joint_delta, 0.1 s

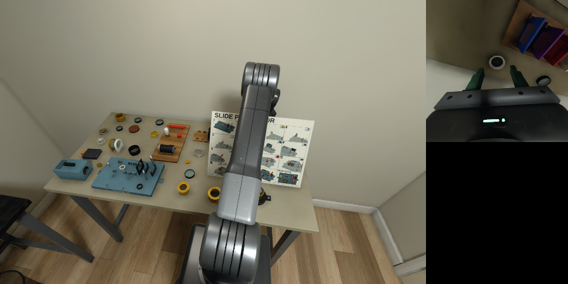R joints 5 69 47 6 55 -35, 770 -104 50, 15 7 -99, -45 89 0, 59. Torso joints 526. Base. Camera -86 13 751, 70 12 -70, 17 -99 0

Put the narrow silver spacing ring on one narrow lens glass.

R499521497501482498500
